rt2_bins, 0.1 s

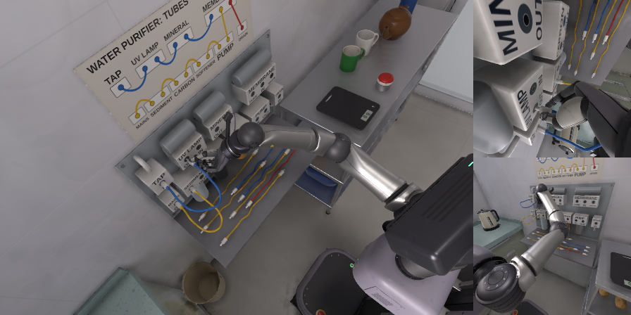R 636 124 1137, 67 74 5, -3 9 -100, 3, tips 12 28 104, 13 49 105, 6 38 53, -8 36 47. Base. Camera 211 270 1786, 43 -31 -85, -75 -65 -15

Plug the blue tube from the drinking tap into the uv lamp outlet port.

0 128 128 129 128 127 126 255 128 128 128 128 128 128 128 128 128 128 128 128 128 128 128
